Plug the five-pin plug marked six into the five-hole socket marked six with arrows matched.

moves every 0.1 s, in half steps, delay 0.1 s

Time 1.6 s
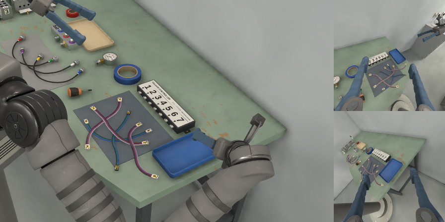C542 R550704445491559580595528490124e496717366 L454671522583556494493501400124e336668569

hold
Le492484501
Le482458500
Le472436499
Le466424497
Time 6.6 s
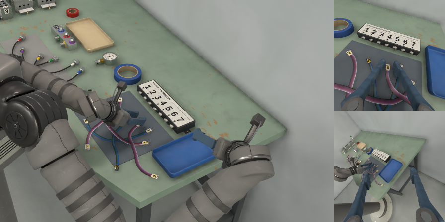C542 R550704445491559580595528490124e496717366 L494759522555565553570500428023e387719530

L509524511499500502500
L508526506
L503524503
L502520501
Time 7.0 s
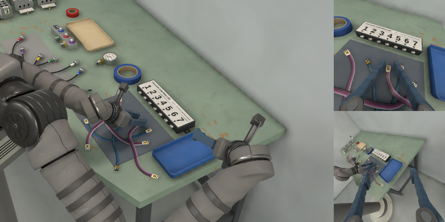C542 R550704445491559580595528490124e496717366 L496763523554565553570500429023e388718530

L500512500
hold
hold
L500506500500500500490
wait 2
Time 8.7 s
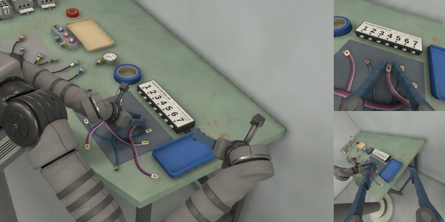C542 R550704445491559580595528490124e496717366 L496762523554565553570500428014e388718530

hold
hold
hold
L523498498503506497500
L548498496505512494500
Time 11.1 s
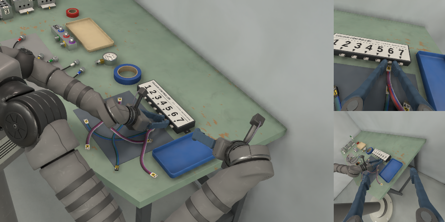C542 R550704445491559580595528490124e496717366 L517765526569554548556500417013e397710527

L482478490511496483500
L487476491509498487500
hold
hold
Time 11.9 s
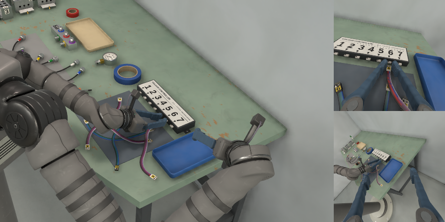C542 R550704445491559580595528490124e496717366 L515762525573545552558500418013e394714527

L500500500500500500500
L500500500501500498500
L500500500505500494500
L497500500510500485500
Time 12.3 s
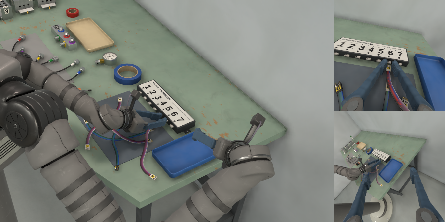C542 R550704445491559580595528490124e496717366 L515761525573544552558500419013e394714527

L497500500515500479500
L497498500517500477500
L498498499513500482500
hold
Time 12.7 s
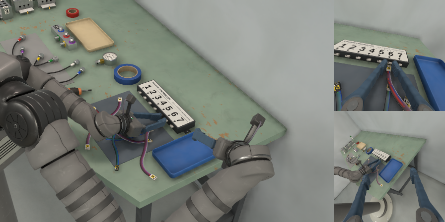C542 R550704445491559580595528490124e496717366 L515761525577532555558500419013e393717525

hold
hold
hold
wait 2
L503500500
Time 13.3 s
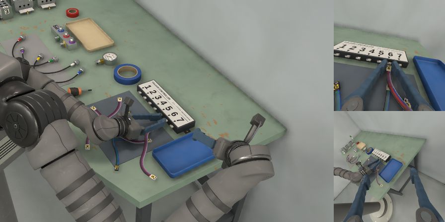C542 R550704445491559580595528490124e496717366 L515761525578529556558500419013e393718525

L504500501
L506500502
L506500505
L506500505
L509500505
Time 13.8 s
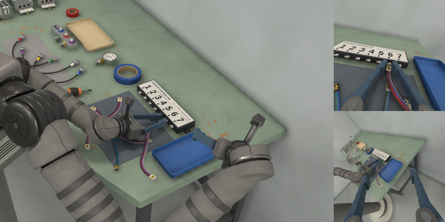C542 R550704445491559580595528490124e496717366 L515761525578529556558500419013e393718524

L512500508
L513500509
L515500510
L515500510
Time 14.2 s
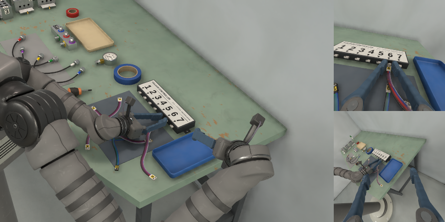C542 R550704445491559580595528490124e496717366 L516761525578529556558500419013e394717524

hold
hold
L500500500
hold
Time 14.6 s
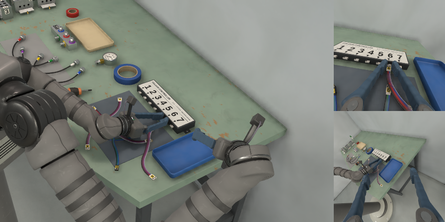C542 R550704445491559580595528490124e496717366 L517761526578529556558500419013e394717524

hold
hold
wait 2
L500500500500502500500
L498500499
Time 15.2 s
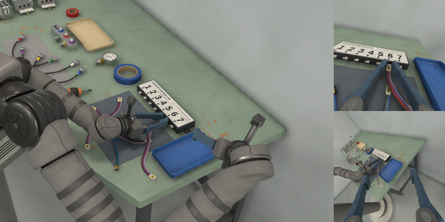C542 R550704445491559580595528490124e496717366 L517761526578529556558500419013e394717524

hold
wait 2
L498500499501500498513
hold
hold
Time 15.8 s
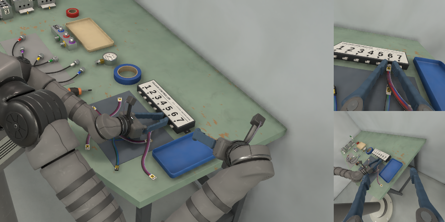C542 R550704445491559580595528490124e496717366 L517761526578529555557500418013e394717524

hold
hold
hold
L497494497
L493482496
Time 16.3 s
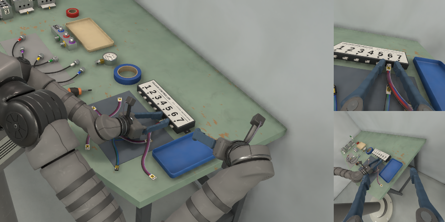C542 R550704445491559580595528490124e496717366 L517761526579528555557500418026e394717524

L479458490500500500513
L463430482
L445412475500500500526
L434400470
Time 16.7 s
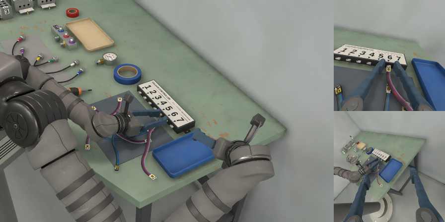C542 R550704445491559580595528490124e496717366 L514756524579528555557500418026e391717527

L434406473500500500540
L441422476e470502527
L456446484
L475468492
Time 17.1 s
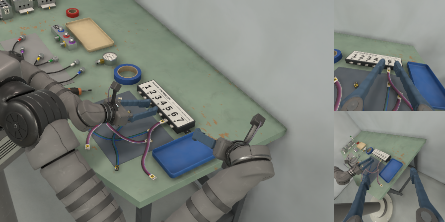C542 R550704445491559580595528490124e496717366 L504741520579529555557500418035e385718533

hold
hold
L498498499
hold
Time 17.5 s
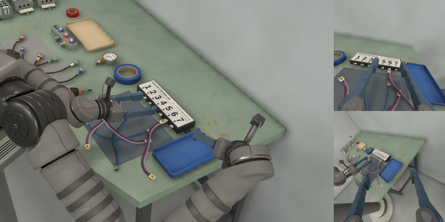C542 R550704445491559580595528490124e496717366 L501738519579528555557500418066e383717534

hold
hold
hold
hold
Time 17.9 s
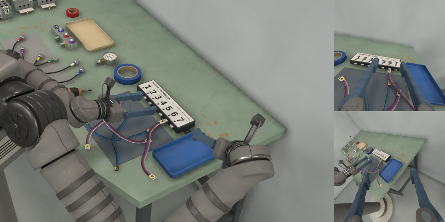C542 R550704445491559580595528490124e496717366 L501737519579528555557500418066e383718534

hold
hold
hold
hold
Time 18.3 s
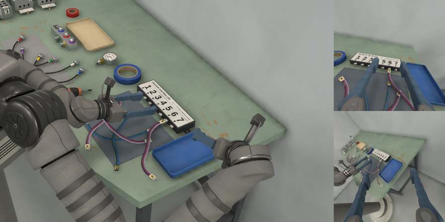C542 R550704445491559580595528490124e496717366 L501737519579528555557500418066e383718534

done
